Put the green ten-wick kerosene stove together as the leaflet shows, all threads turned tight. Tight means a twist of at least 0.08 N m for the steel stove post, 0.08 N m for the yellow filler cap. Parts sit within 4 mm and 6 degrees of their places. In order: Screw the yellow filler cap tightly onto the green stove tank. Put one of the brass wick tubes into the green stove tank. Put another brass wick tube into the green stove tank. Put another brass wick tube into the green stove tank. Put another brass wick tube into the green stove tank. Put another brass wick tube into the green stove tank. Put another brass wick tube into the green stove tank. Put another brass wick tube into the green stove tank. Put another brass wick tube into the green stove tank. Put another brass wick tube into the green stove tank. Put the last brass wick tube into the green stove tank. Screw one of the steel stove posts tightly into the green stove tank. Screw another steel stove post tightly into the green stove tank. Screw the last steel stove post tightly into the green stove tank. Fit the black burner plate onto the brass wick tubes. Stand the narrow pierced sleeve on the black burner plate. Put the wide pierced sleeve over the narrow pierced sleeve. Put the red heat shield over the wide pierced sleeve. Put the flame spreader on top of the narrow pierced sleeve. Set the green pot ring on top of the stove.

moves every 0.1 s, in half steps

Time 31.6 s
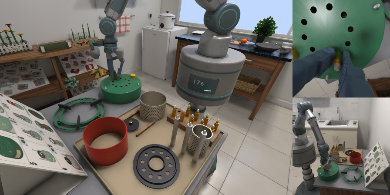C535 R459595433500600500400500494014e516454442

hold
hold
hold
hold
R502490500
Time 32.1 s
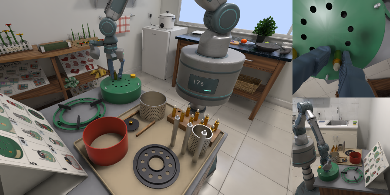C535 R459595434500600500400500494022e516455442

R500480500
R500468500
R500458502
R502440502
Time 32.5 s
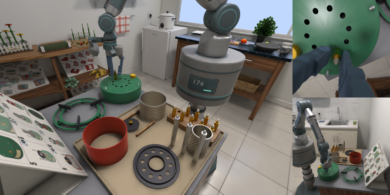C535 R459591433500600500400500494022e518452443

R504414499
R523414483500498500500
R553442457
R575480436500498500500
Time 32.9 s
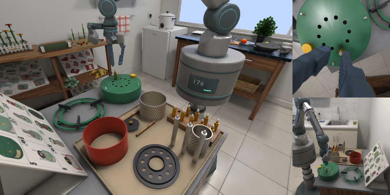C535 R463575430500600500400500493022e529442442

R583504426500496500500
R585516426
R587518427500496498500
R587518427
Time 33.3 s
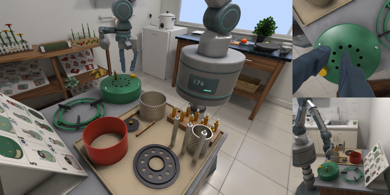C535 R480577414500600500400500491022e536438434

R587518427
R585518428498498500500
R585520428498496500500
R587520427498496498500
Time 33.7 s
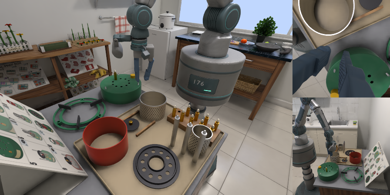C535 R498582399499600500401499489022e542437424

R587520427500496498500
R585518426
R585518426498496498500
R585520428498496498500
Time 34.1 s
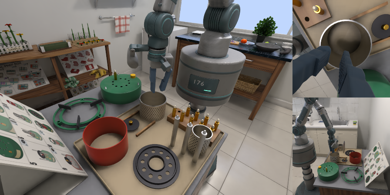C535 R513585386499600501401500487022e548438414

R586520430
R573516436498498498500
R554510452498498498500
R531506473
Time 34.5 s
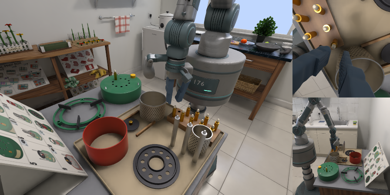C535 R530590371500600500401500485022e555440404

R514502489
hold
hold
hold
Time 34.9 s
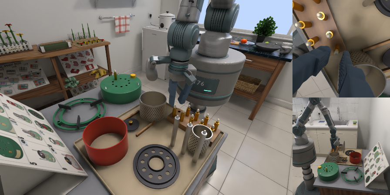C535 R531590370500600500401500485022e555440403

hold
hold
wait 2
R500510502
R502524502
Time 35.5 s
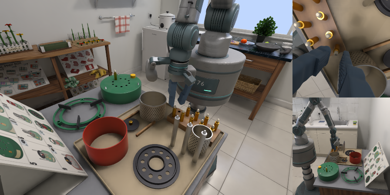C535 R531592370500600500401500485022e555441402

R502540502
R502548502
R502548502
R502540502
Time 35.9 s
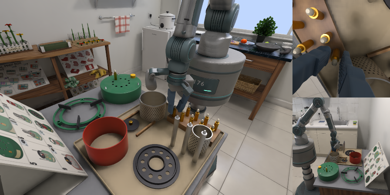C535 R531602370501600500401501485022e551447396

R505524503
R507512503
R507502503
hold
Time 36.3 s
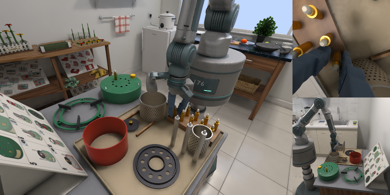C535 R532604370500600500401500485022e549450394

R502498502
R502498502500500500486
hold
hold
hold
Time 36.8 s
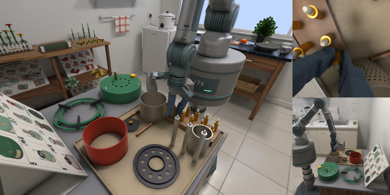C535 R532604370500600500401500485013e549450394

R502494502
R502478502
R502456500
R500424500
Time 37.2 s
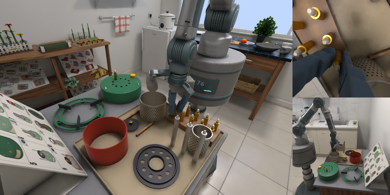C535 R532600370500600500401500485013e551447397

R498400502
R486390513
R469402527502504500500
R440436547502508500500
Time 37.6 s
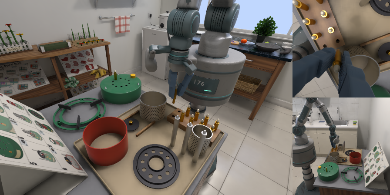C535 R529580372500600499401500486013e559434411

R417472562500510500500
R406498570500510500500
R407508574502512502500
R407512574502512502500
